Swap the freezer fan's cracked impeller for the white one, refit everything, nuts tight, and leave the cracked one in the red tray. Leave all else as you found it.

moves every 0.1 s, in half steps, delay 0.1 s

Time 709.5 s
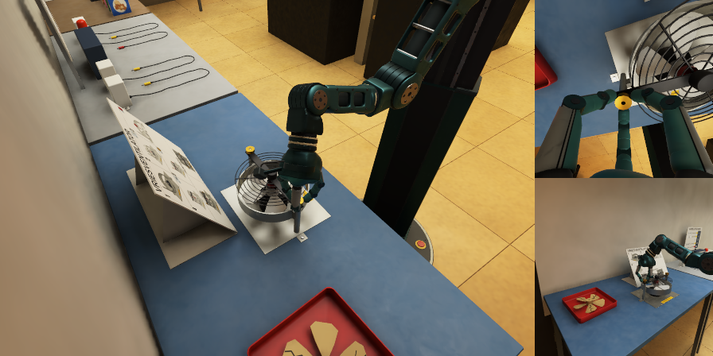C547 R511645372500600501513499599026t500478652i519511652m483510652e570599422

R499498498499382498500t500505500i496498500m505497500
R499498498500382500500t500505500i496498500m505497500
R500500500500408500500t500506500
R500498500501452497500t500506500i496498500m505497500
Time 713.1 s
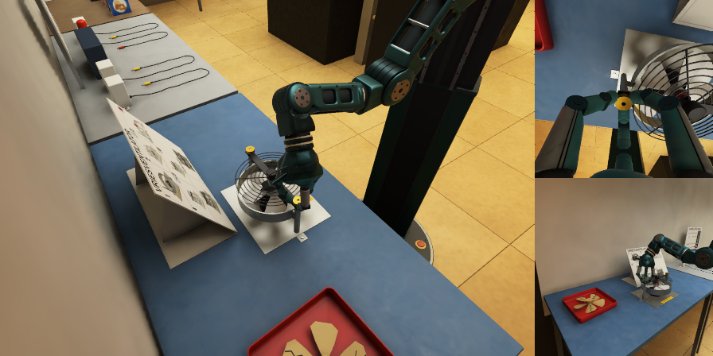C547 R511645372501600500490500599020t500481652i516509652m485509652e566597421

R503498501499618503500
R501498502499594503500t500505498i494496497m507496497
R500498500501550502500t500500499i499500500m500500501
R500498500501490502500t500499500i501500500m499500500
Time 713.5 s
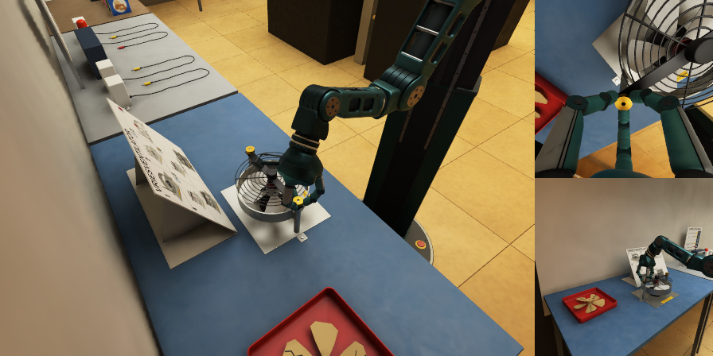C547 R511645372501600499563500578020t500481652i516509652m485509652e575601422

R501500502501432502500t500498500i501501500m499501500
R501500502500396500500t500498500i501501499m498501499
R500500500500384500500t500498500i502501500
R497498499500382500500t500496500i504502500m495503500
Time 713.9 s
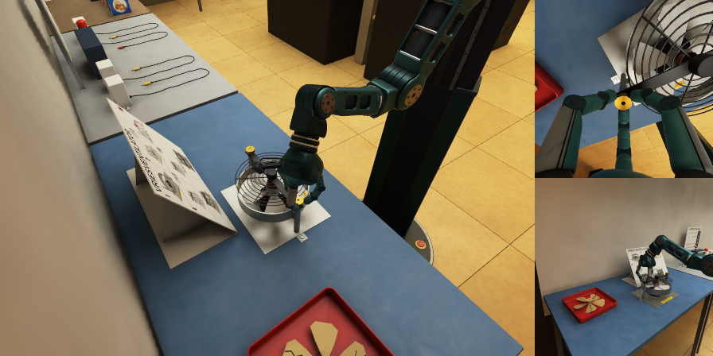C547 R512645372500600500533500594024t500478652i518510652m483510653e573600422

R497500499500382500500
R499500498500382500500t500505500i496498500m504498500
R500500500499384498500t500505500i496498500m504498500
R500498500501408497500t500505500m505497500
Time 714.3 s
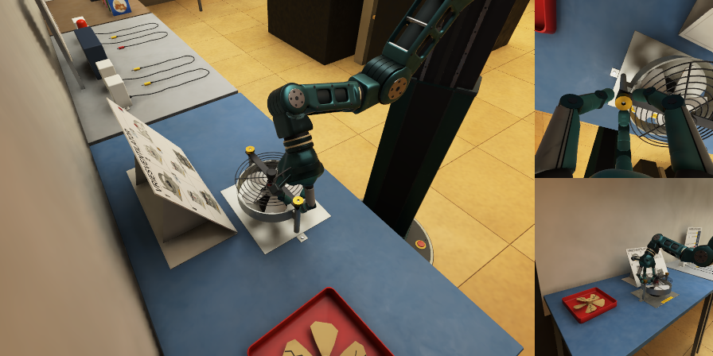C547 R511645372499600500451499587031t500476653i520512652m480512653e561593418

R500498500501450497500t500505500i499500500m505497500
R502500499500510500500t500501500
R500500500500568500500t500502499i497498499m503498499
R501500502500604500500t500506497i491495496m508495495
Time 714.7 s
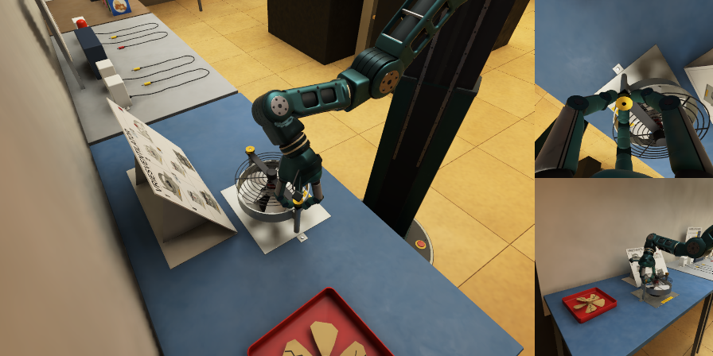C547 R511645372500600500423500564022t500481653i518510653m484509653e556588415

R500500500500616500500t500511495i486492493m513493492
R502500499500618500500t500512495m514492492
R502498499499618503500m512493493
R502498499499616503500
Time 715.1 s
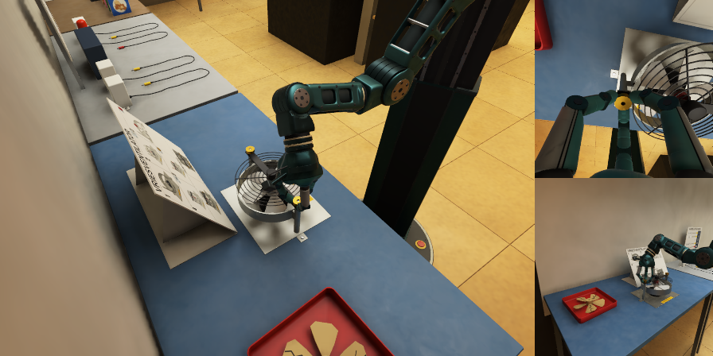C547 R511645372501600501490499600019t500481653i516509652m485508652e566597421

R500498500501616502500
R499498498498592501500t500506498i494496498m506496497
R499498498498550501500t500501500i500500501m501500500
R500498500500492500500t500499500i501500500m499500500
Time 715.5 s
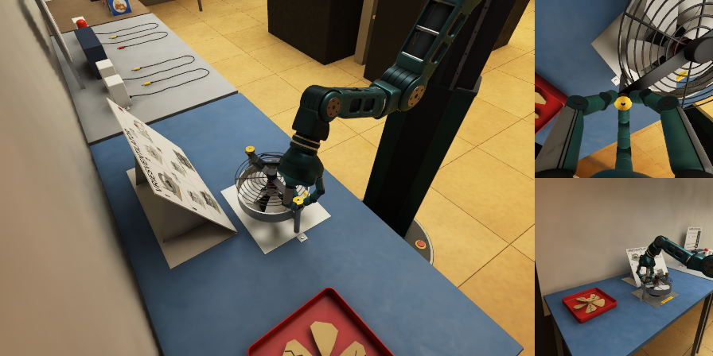C547 R511645372500600500562500578020t500481653i516509652m485509652e575601422

R500498500502434499500t500498499i501501499m499501499
R498500501502396499500t500498499i501501499m498501499
R500500500500382500500t500498499i502501499
R500500500498382501500t500495500i504502500m494504500
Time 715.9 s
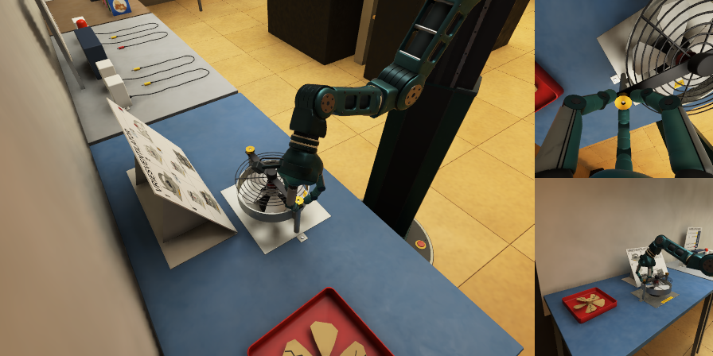C547 R511645372500600501533499594024t500478653i518510652m483510652e572600422

R500500500499382498500t500497500
R500500500499382498500t500505500i497498500m503498500
R500500500499382498500t500505500i497498501m503498501
R499500498499408498500t500505500
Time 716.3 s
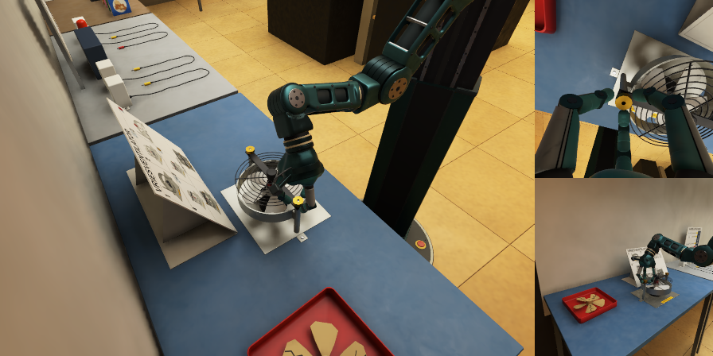C547 R511645372499600500452499588031t500476652i520512652m479512652e561593418

R501498497501450497500t500505500i496498500m504498500
Rt500505500i500500499m505497500
R501498502500498500500t500501500
Rt500503498i493496497m505497497
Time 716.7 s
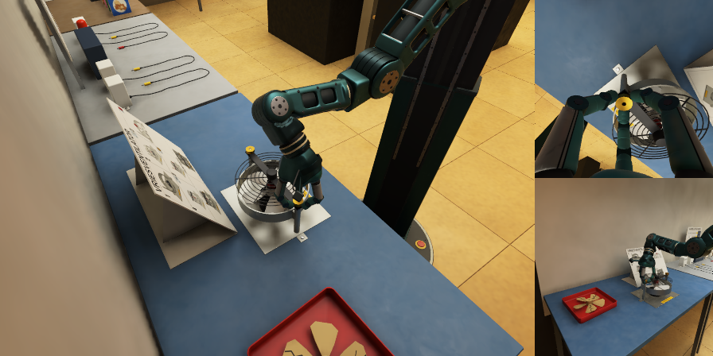C547 R511645372500600500420500559022t500481653i518510653m483510653e555587414

Rt500507496i488493495m509495494
Ri489494496m508496495
R500500500500526500500t500508496i489494495m509495495
R501500502500570500500
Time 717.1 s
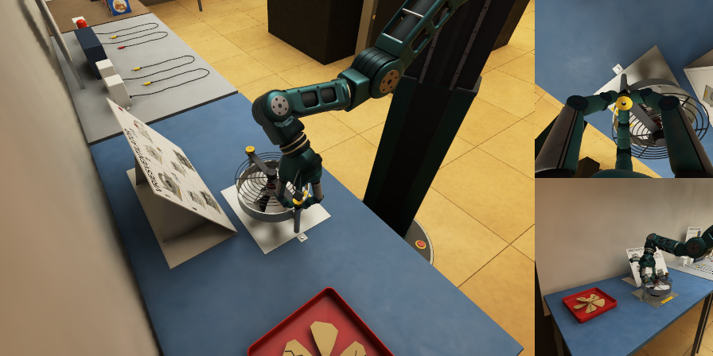C547 R511645372500600500420500559020t500482652i516510652m484509652e555587414

R501498502500604500500
R503498501500614500500m510494495
R503500501500616500500t500510496i489493494m511494494
R502500499500618500500i487492494m512493494
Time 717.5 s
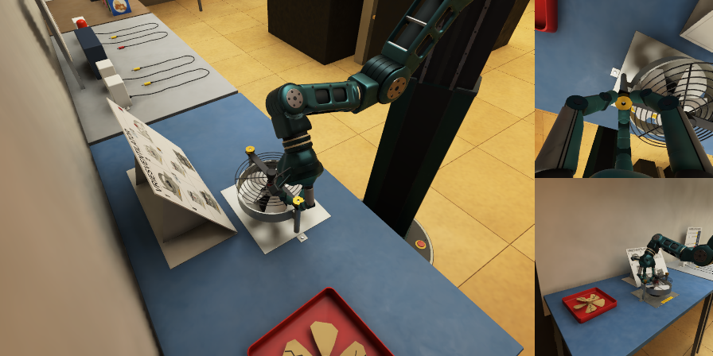C547 R511645372500600500469500595020t500481652i516509652m485509652e563595420

R501498502501618502500t500511495i487492493m513493493
R503498501501618502500i487492493
R500498500499594503500t500506498i493496497m506496497
R500498500499550503500t500501500i501500500m499500500
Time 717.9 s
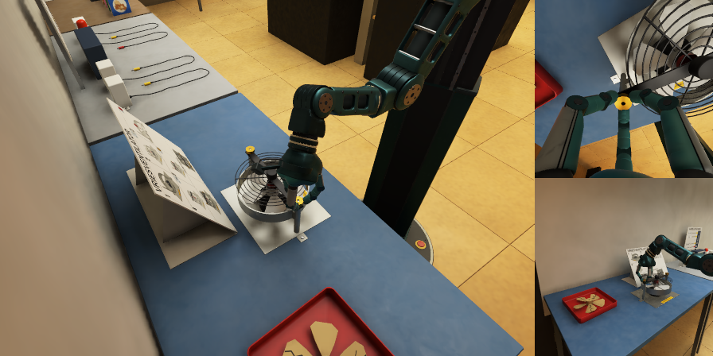C547 R511645372501600500550499587019t500481652i516509652m485509652e574601422

R500498500501490502500t500499500
R501500502502434499500t500498500i501501500m499501500
R501500502502398499500t500498499i501501499m498501499
R500500500500384500500t500498499i502501500m497502500
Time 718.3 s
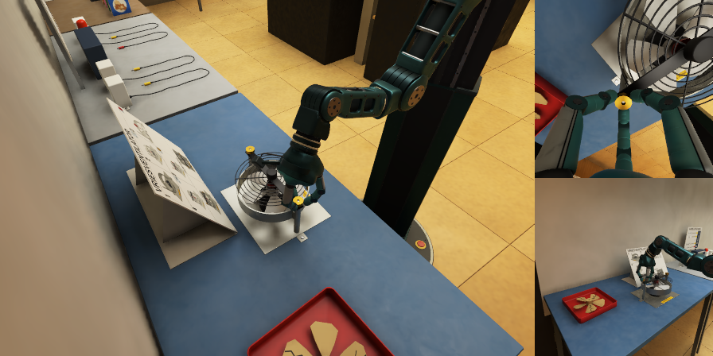C547 R511645372500600500551499586023t500479653i517510652m484509652e574601422

R499500498498382501500t500496499i504502500m495503500
R497500499497382499500t500497500
R498500501499382498500t500504500i496498500m504498500
R498498501500382500500t500504500i496498500m504498500
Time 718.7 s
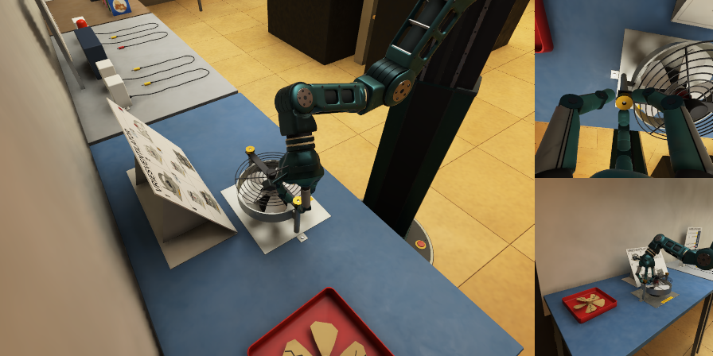C547 R511645372499600500472500596031t500475652i520512652m479512652e564595420

R499498498500408500500t500504500
R501498497501450497500t500504500i496498500m504498500
R502500499502510499500i501500500m504498500
R501500502500568500500t500504500m499500500
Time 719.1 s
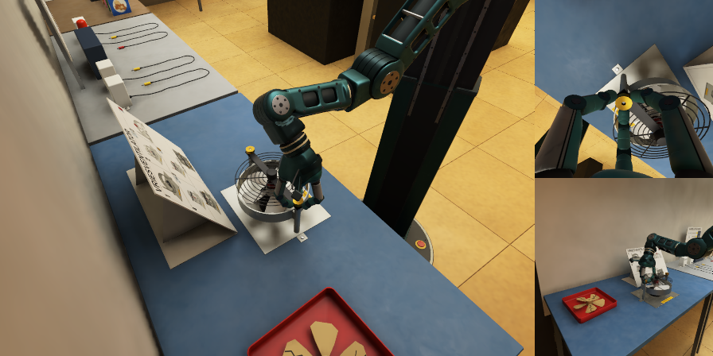C547 R511645372500600500420500560023t500480652i517510653m483510652e555587414

R501500502500604500500t500502498i495497497m505497497
R501500502500616500500t500506497i490494495m509495495
R500500500500618500500t500510495i485491493m514492493
R499500498498618501500t500511495m512493494
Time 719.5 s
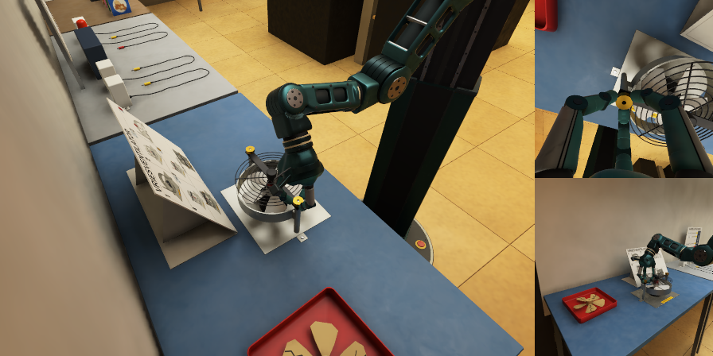C547 R511645372500600501469499595021t500481652i517510652m485509652e563595419

R500500500499616503500
R500498500501616502500i487492494
R498498501501594502500t500505498i493496497m506497497
R498498501498550501500t500501500i500500499m500500501
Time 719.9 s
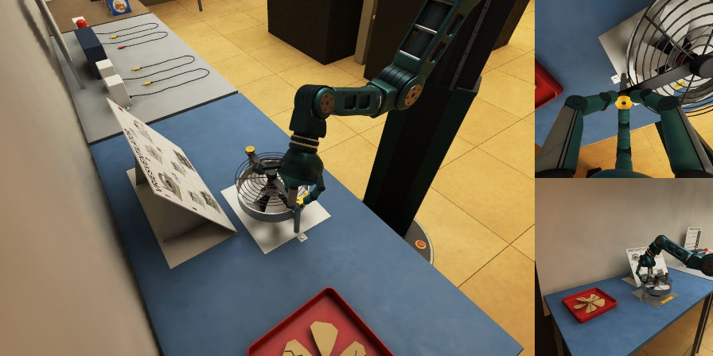C547 R512645372500600500550499587019t500481652i516509652m485508652e574601422

R499498503498490501500t500499500i501500500m499500500
R499500503500432500500t500498500i501501500m499501500
R499502503502396499500t500498500i501501500m499501499
R500500500500382500500t500498499i502501499m498501499
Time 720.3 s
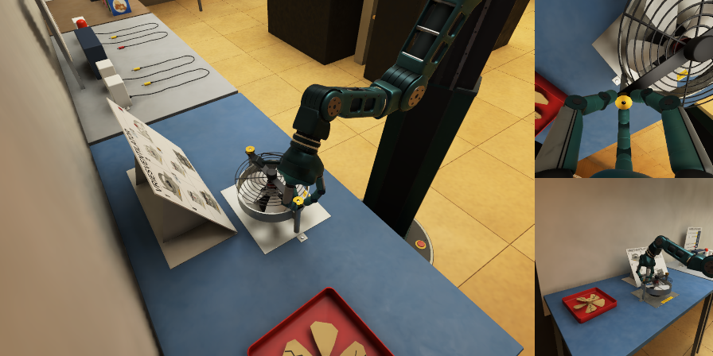C547 R511644372500600500551500586023t500479652i517510652m483510652e574601422

R499500498500382500500t500496500i503502500m497502500
R499500498500382500500t500497499
R500498500499382498500t500499501i497498501m503498501
R500498500499382498500t500499500i497498500m503498500
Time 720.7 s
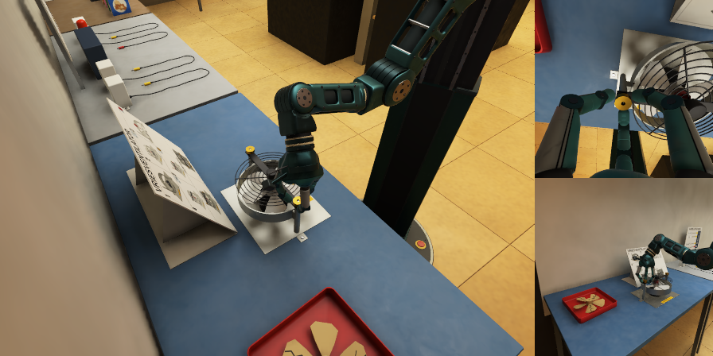C547 R511645372499600501471499596030t500475652i520511652m481511652e564595420

R502498499499408498500i496498500m504498500
R501500497499452498500t500499500i495497500m504497500
R501500497502484499500i498499500m501500500
Rt500504499i495497498m505497498
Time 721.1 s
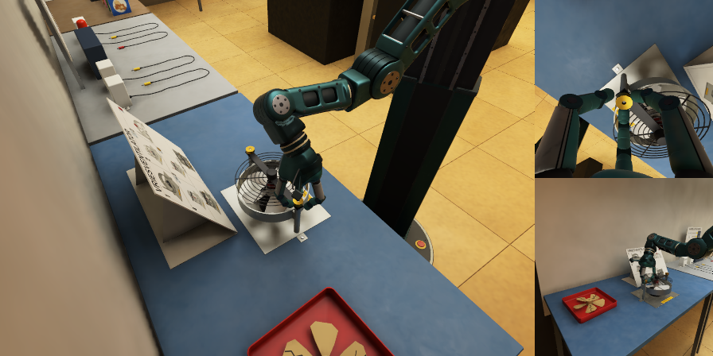C547 R511645372500600499420500561026t500475652i517510653m483510653e555587415

R502500499500500500500t500508497i490494494m510494494
Rt500511496i486492492m514492492
hold
R502498499500518500500
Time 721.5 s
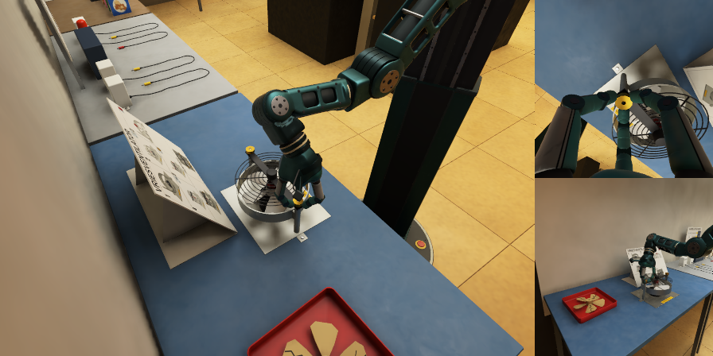C547 R511645372500600500420500559020t500480650i516509652m485509652e555587414

R502498499500560500500
R502498499500598500500
R502498499500616500500
R502498499500618500500
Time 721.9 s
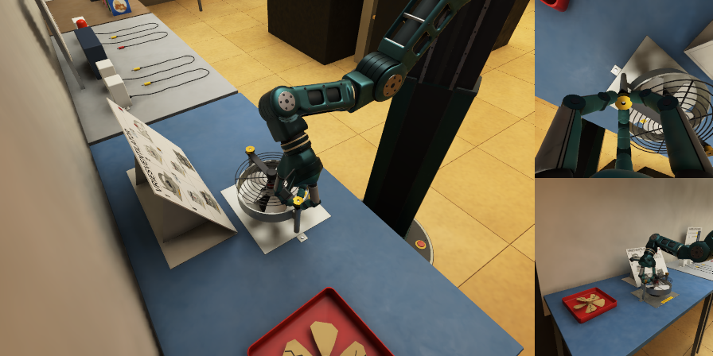C547 R511645372500600501447500585020t500481650i516509652m485509652e560592418

R500498500498618501500
R500498500499616503500
R500498500501616502500
R500498500501600502500t500503498i493496496m508496496
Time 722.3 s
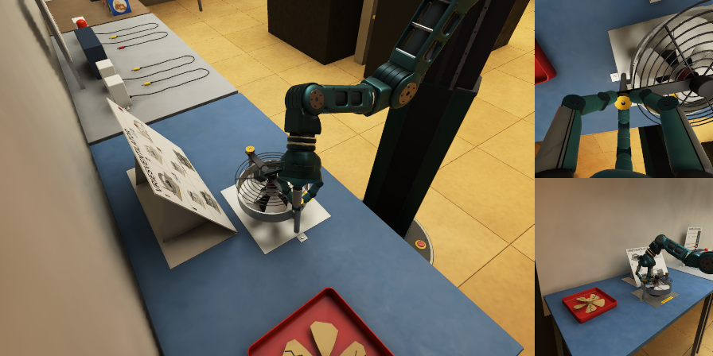C547 R511645372501600500527500596020t500480651i515509652m485509652e572600422

R499498498498560501500t500501500i499499500m501499500
R500498500498504501500t500499500i501500500m499500500
R501498502500444500500t500498500i501501500m499501500
R499500503502402499500t500498500i501501499m499501499
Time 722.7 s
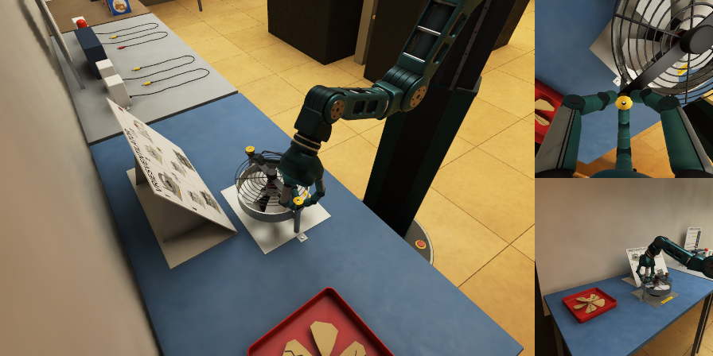C547 R511645372500600499565500576022t500480651i517510653m484509653e576602422

R500502500500384500500t500497500i502501500m498501500
R499500498500382500500i502501500m498501500
R499500498500382500500
R499498498499382498500t500501501i496498500m503498500
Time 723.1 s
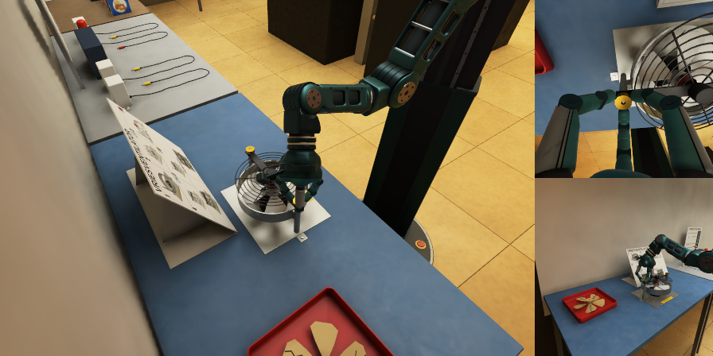C547 R511645372500600501496499600027t500476651i518511652m482510652e568598421

R500500500499384498500
R500498500499400498500t500502501m504498500
R500500500499440498500t500503501i501501500m501499500
R501500497500496500500t500504501m499500500
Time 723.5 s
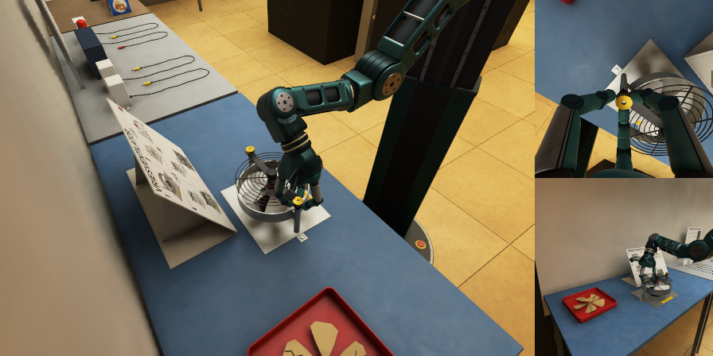C547 R511645372500600500426500567024t500477652i517510653m484509653e556588415

R502500499500558500500t500504500
R502500499500598500500t500505500
R501500502500614500500t500502499i497498499m504498499
R498500501500618500500t500506497i491495496m509495496
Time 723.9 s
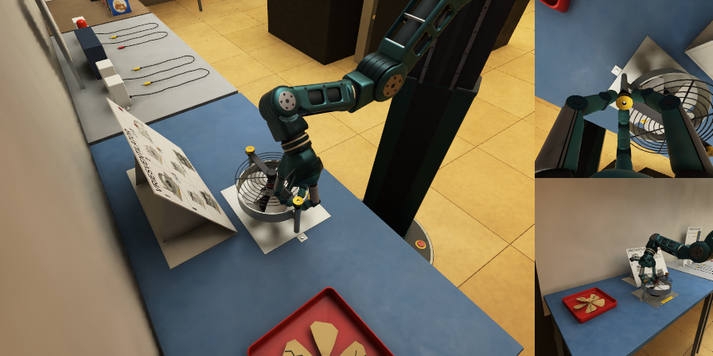C547 R511645372500600500447500585024t500480653i518511653m483510653e560592418

R499500503500618500500t500509495i486492493m513492493
R500500500501618502500t500512495i486492493m514492493
R500500500501616502500m513493493
R500498500499600503500t500507497i493496496m507496496
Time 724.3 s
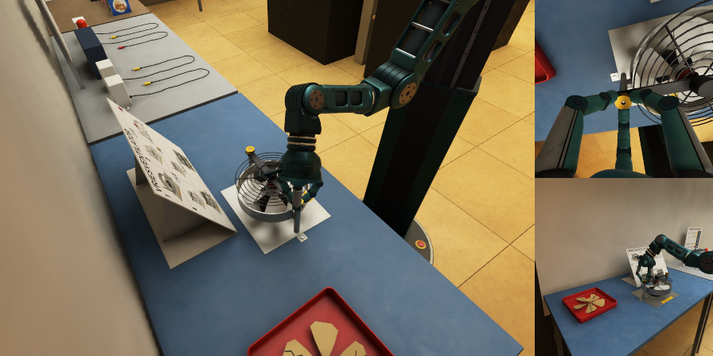C547 R511645372501600501527499596019t500481652i516509652m485509652e571600422

R500498500499558503500t500501500i499499500m501499500
R498498501500504500500t500499500i501501500m499500500
R499500503500444500500t500498500i501501500m499501500
R499500503500402500500t500498499i502501499m498501499
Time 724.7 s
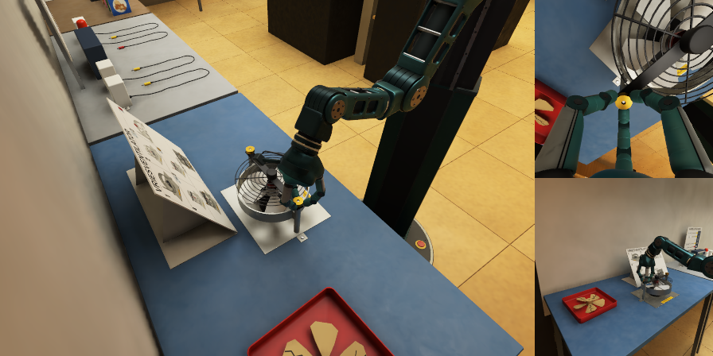C547 R511645372500600500565500576022t500480653i517510652m484509653e576602422

R500500500500384500500t500497500i502501500m498501500
R499500498500382500500t500496499i504502500m495503500
R499500498500382500500
R499500498499384498500t500505500i497498501m504498501
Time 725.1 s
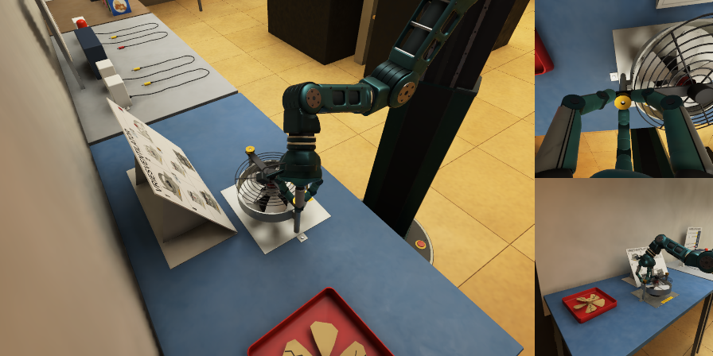C547 R511645372499600501496499600028t500476653i519511652m482511652e568598421

R500498500499384498500t500504500i497498500m504498500
R500498500499400498500t500504500i496498500
R501498497500440500500t500505500i495497500m505497500
hold
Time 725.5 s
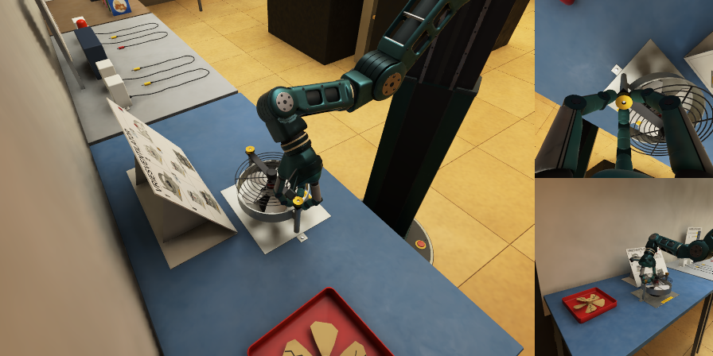C547 R511645372500600500426500567024t500479652i518510653m483510653e556589416

R502500499t500505500i500500499m501500500
Rt500503498i494497496m506497496
R500502500502500499500t500507496i489493493m511494493
Rt500510494i483491491m516491491
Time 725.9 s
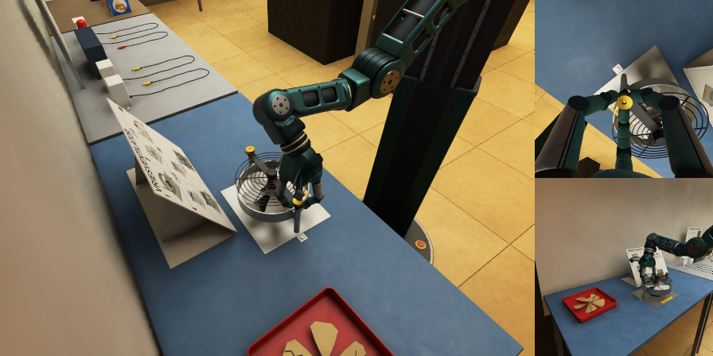C547 R511644372499600500420500560022t500482653i518510653m484509653e555587414

Ri485491492m514492492
R502498499500518500500i486492493
R502498499500560500500
R500498500498598501500
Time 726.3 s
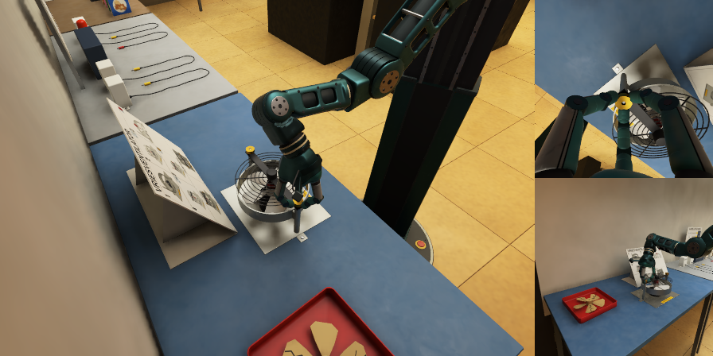C547 R511645372500600501422500563019t500482652i516509652m485509652e555587415

R501498502498614501500
R502498499498616501500
R502498499500616500500
R500498500500618500500
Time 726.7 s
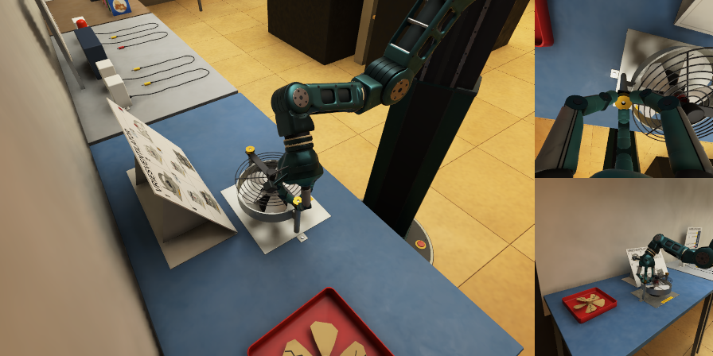C547 R511645372500600500486500599019t500481652i516509652m485509652e566597421

R500498500501618502500
R500498500499600503500t500506497i492495496m508495496
R500498500499558503500t500501500i499499500m502499500
R500498500500504500500t500499500i501500500m499500500
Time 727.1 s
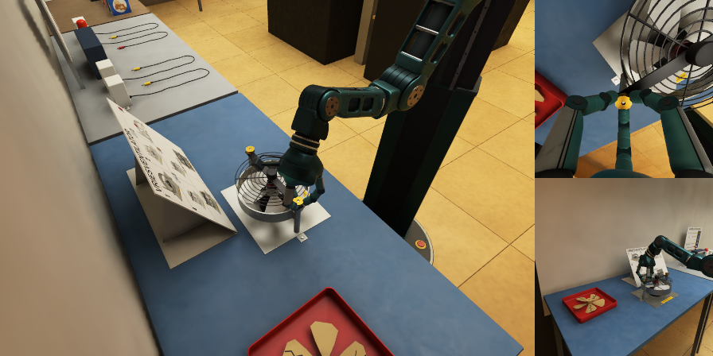C547 R511645372500600500560500580019t500481652i516509652m485509652e575601422

R500500500502444499500t500499500i501501500m499501500
R501500502502402499500t500498499i501501499m498501499
R500500500500384500500t500498499i502501499m498501499
R500500500497382499500t500496500i503502500m497502500
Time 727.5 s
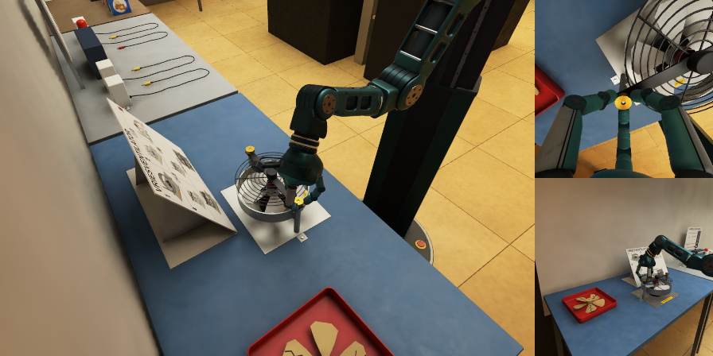C547 R511645372500600501537499593024t500478652i517510652m483510652e573600422

R500500500499382498500t500497500i503502500m497502500
R500500500499384498500t500503501i497498501m503498501
R499500498499384498500t500504500i497498500
R499498498499400498500t500504500m504498500
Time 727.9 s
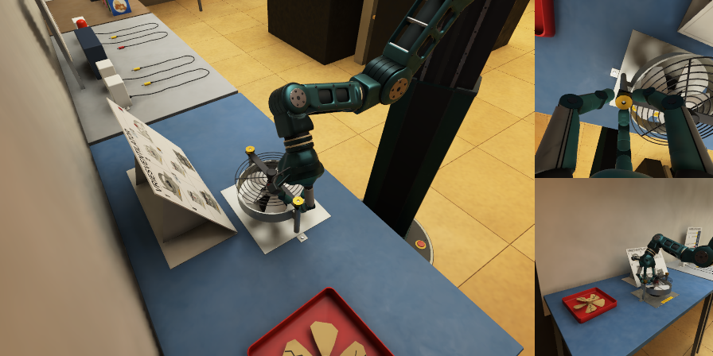C547 R511645372499600500456499590030t500476652i520511652m481511652e562593419

R501498497500440500500t500505500i496498500m505497500
R502500499500496500500i499500500m501499499
R501500502500556500500t500499500m502499499
R501500502500598500500t500503498i494497497m507496496
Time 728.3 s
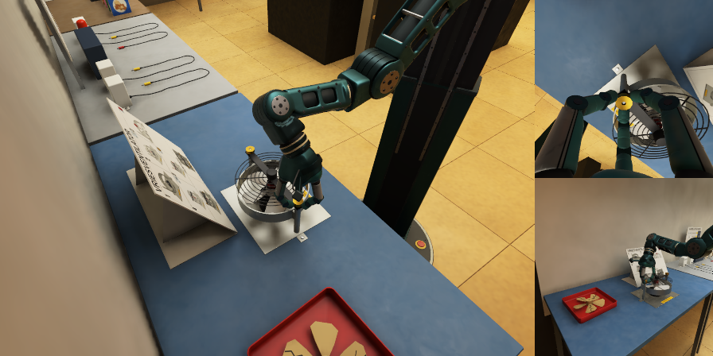C547 R511645372500600500422500563022t500481653i517510653m483510654e556588415

R501500502500616500500t500507496i489494494m512493494
R502500499500618500500t500512495i486492493m515491492
R499500498500618500500m514492493
R499498498498618501500i488493494
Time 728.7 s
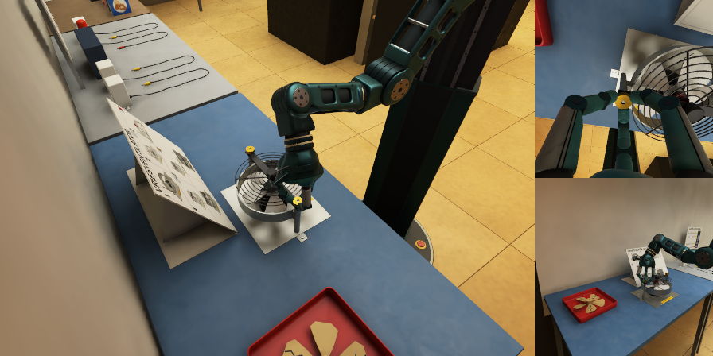C547 R511645372500600501486499599020t500480652i516509652m485509652e566597420

R500498500499616503500
R500498500499600503500t500506497i493496496m508495496
R498498501498558501500t500501499i499499499m501499499
R498498501500504500500t500499500i501500500m499500500
